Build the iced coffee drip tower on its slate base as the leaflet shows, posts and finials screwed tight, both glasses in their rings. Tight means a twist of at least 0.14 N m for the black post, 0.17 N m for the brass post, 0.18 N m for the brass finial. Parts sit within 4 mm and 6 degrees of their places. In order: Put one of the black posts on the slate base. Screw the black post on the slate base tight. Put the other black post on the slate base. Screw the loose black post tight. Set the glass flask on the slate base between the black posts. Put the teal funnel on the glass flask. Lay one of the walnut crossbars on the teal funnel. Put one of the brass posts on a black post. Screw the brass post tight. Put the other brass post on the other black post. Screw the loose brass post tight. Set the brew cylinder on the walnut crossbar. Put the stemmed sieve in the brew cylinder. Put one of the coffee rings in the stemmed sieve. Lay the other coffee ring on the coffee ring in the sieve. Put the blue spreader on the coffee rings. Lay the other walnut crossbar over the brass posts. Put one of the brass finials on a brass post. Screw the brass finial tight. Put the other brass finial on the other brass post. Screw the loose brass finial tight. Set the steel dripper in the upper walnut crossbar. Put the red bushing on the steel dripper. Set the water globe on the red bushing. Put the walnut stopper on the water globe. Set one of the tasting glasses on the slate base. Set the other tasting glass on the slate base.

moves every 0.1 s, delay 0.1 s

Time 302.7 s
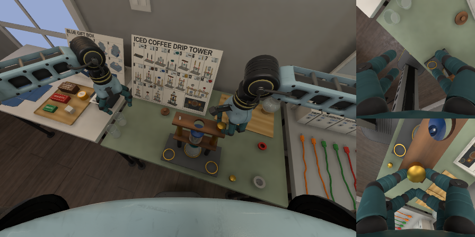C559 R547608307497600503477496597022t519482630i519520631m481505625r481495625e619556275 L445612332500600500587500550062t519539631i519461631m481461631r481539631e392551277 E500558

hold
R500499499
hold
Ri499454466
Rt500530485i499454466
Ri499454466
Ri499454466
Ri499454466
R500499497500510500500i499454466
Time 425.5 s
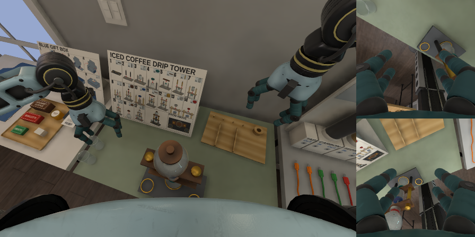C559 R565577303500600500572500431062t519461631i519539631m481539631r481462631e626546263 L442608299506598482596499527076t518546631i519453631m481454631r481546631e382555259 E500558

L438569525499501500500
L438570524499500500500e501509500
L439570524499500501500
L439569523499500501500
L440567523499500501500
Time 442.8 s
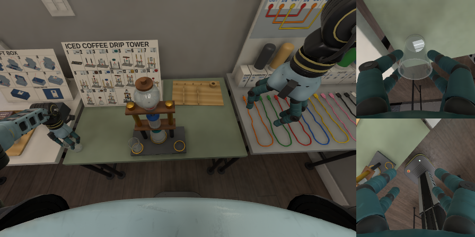C559 R565577303500600500572500431062t519461631i519539631m481539631r481462631e626546264 L366671315494597475597500474037t519526631i519472631m481471631r481528631e392576269 E500558

Li500520494m500521494r500479494
Lr500480494
L500498499
L500494499
L503487498500503500500
L509478496500508500500
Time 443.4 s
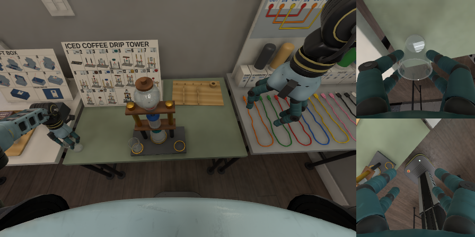C559 R565577302500600500572500431062t519461631i519539631m481539631r481462631e626546263 L366670315493597475596500474035t519524630i519473631m481472631r481527631e392575268 E500558

L523471491500516500500
L542468484500523500500
L561470478500528500500
L576475473500531500500
L585481472499531499500
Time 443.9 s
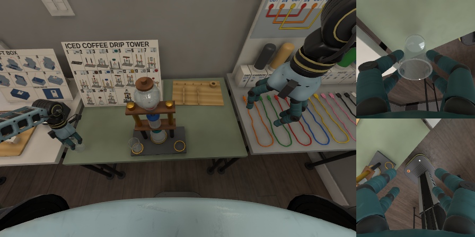C559 R565577302500600500572500431062t519461631i519539631m481539631r481462631e626546264 L382659310485597479584501446035t519524630i519473631m481472631r481527631e383565257 E500558

L590486472499531499500
L591490474499529499500
L592493475499529499500
L592494477499528499500
L593496478499527499500e522523535
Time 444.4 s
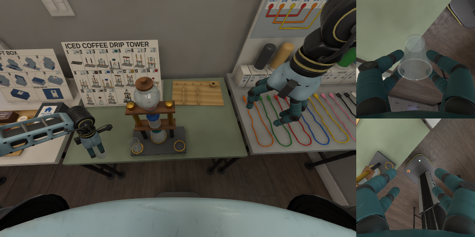C559 R565577303500600500572500431062t519461631i519539631m481539631r481462631e626546264 L418655300478597487555501417035t519524630i519473631m481472631r481527631e384566258 E500558

L593497479499526499500e529526542
L593498481500526500500
L593498483500526499500
L593499485500527499500
L593500489500527499500
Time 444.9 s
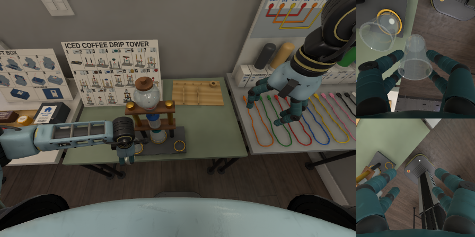C559 R565577303500600500572500431062t519461631i519539631m481539631r481462631e626546264 L451654294475597494525501403035t519524630i519473631m481472631r481527631e394575272 E500558

L593501492500528500500
L593502498500530499500
L591503504500532499500
L582505515500532499500
L569507527500532499500
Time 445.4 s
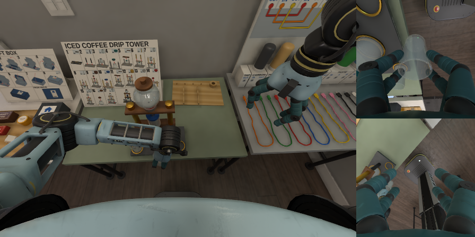C559 R564577302500600500572500431062t519461631i519539631m481539631r481462631e626546263 L491656294474596505480500402035t519524630i519473631m481472631r481527631e430586291 E500558

L550509540500529499500
L532510550501524498500
L518509551501516498500
L510508545
L505505531
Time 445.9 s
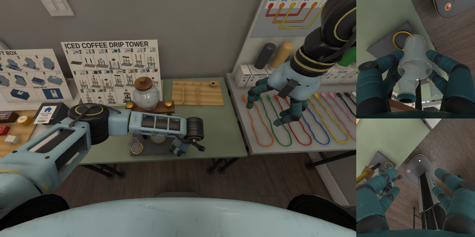C559 R564577302500600500572500431062t519461631i519539631m481539631r481462631e625546263 L506660311477597512451499413035t519524630i519473631m481472631r481527631e446583294 E500558

L502502518
hold
hold
hold
hold
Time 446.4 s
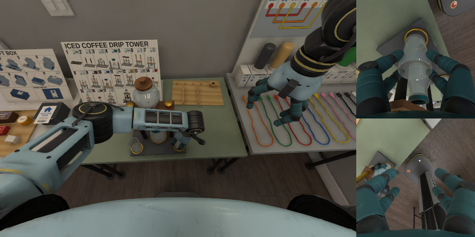C559 R564577302500600500572500431062t519461631i519539631m481539631r481462631e626546263 L507661316478597513451500413035t519524630i519473631m481472631r481527631e447583295 E500558

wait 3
L498500499
hold
hold
L499499499
hold
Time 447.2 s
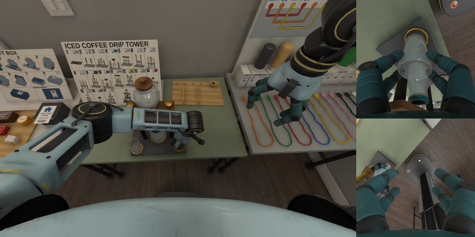C559 R564577302500600500572500431062t519461631i519539631m481539631r481462631e626546263 L506661316478597513451500413035t519524630i519473631m481472631r481527631e447583295 E500558

hold
L500500499
L500503498
L500505497499501500500
L500506497
L499505497
L499505498500500499500
L499505499e500506496
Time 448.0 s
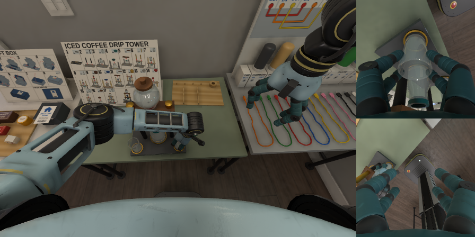C559 R564577302500600500572500431062t519461631i519539631m481539631r481462631e626546263 L507663316478597512450500413035t519524630i519473631m481472631r481527631e448584294 E500558

L499505499
L499505499
L499505499
hold
Li501520494m501520494r501481494
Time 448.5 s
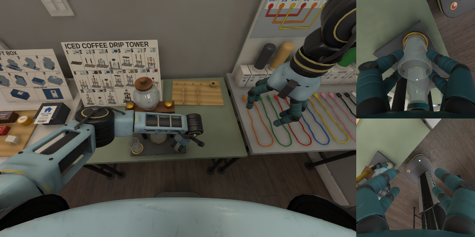C559 R564577302500600500572500431062t519461631i519539631m481539631r481462631e626546263 L507666316479597512450500413035t519524630i519473631m481472631r481527631e448586293 E500558

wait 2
Lt500494498i501511497m501512497r501489497
Lt500499500i500501500m500501500r500499500
Lt500502500i500498500m500498500r500502500
Lt500504500i500496500m500496500r500504500
Lt500510500i500491500m500491500r500509500
Lt499512500i500490500m500490500r500511500
Lt499508501i500493500m500494500r500507500
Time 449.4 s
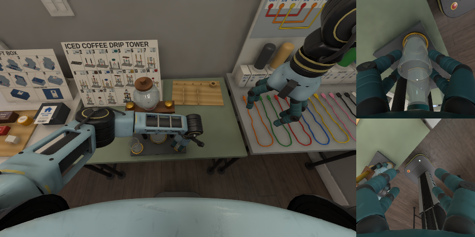C559 R564577302500600500572500431062t519461631i519539631m481539631r481462631e626546263 L507666316479597512450500413048t519532630i519467631m481466631r481533631e448586293 E500558

Li500497500m500498500r500503500
Lm500501500
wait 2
L499495499t500511500i500489500m500490500r500510500
L499489499
L499480499i500491500
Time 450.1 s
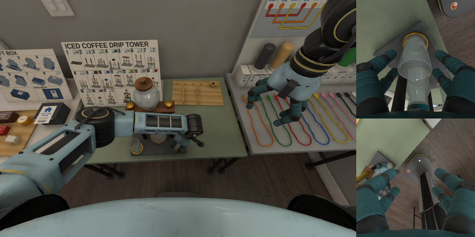C559 R564577302500600500572500431062t519461631i519539631m481539631r481462631e626546263 L507665316479597512450500413073t518545631i519456631m481456631r481544631e448585293 E500558

L499475498
L499472492500499500500
L499473483499496500500
L497478469499482499500
L492484458499465498500
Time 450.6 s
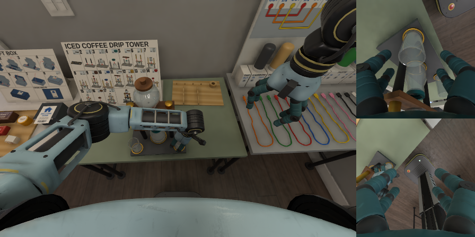C559 R564577302500600500572500431062t519461631i519539631m481539631r481462631e626546263 L507655311479597511454500411080t518548631i519452631m481452631r481548631e445582295 E500558

L480491452499448497500
L468495453499437496500e460523481
L452498460500432495500e443523474
L440500468500430495500
L430501478501430496500
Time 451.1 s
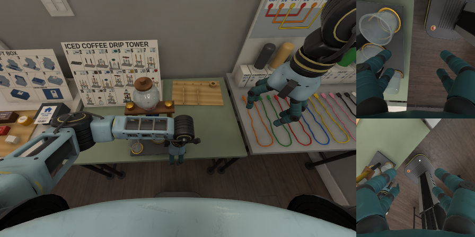C559 R564577302499600500572500431062t519461631i519539631m481539631r481462631e625546263 L494652294484599495533500406080t518548631i519452631m481452631r481548631e427590288 E500558

L423501487502431496500
L419501497503432497500
L416500505504434498500
L415500513504436499500
L416500520504438500500
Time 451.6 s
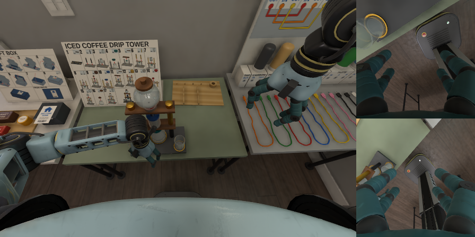C559 R565577302499600500572500431062t519461631i519539631m481539631r481462631e626546263 L467652293497599490593499463080t518548631i519452631m481452631r481548631e401587272 E500558

L418500527504441501500
L421499534504443502500
L424499539504445502500
L428499541504446503500
L436499539504450503500
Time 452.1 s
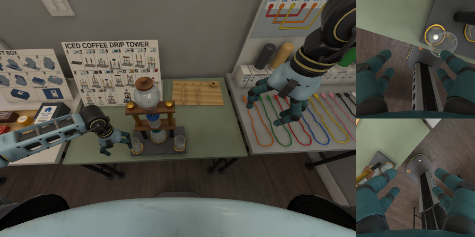C559 R565577303500600500572500431062t519461631i519539631m481539631r481462631e626546264 L432652307503600495587500549080t518548631i519452631m481452631r481548631e384572255 E500558

L445498534504454503500
L460498525503463503500
L473498516502471503500
L486499508501482502500
hold
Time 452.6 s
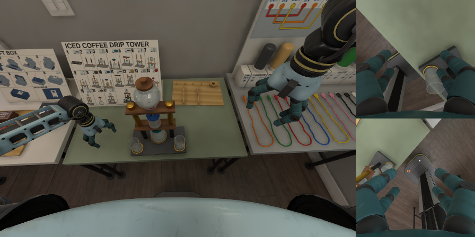C559 R565577303500600500572500431062t519461631i519539631m481539631r481462631e626546263 L416652317501600499552501585080t518548631i519452631m481452631r481548631e383570254 E500558

hold
hold
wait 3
L502500499
hold
hold
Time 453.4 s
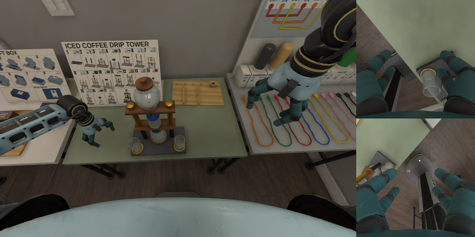C559 R565577303500600500572500431062t519461631i519539631m481539631r481462631e626546263 L415652318500600499550500587080t518548631i519452631m481452631r481548631e383570254 E500558

hold
L500499499
hold
hold
hold
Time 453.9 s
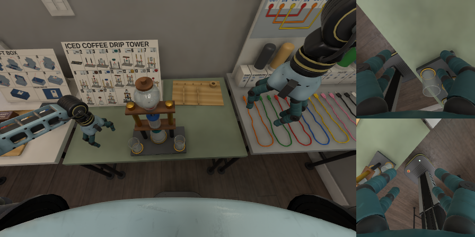C559 R565577303500600500572500431062t519461631i519539631m481539631r481462631e626546263 L416652318500600499550501587080t518548631i519452631m481452631r481548631e383570254 E500558

hold
hold
hold
hold
hold
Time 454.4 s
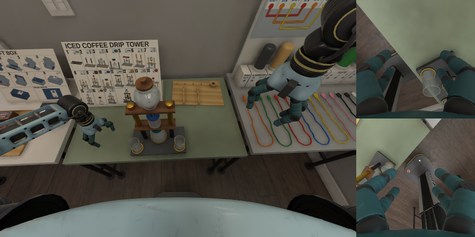C559 R565577303500600500572500431062t519461631i519539631m481539631r481462631e626546263 L416652318500600499550501587080t518548631i519452631m481452631r481548631e383570254 E500558

done
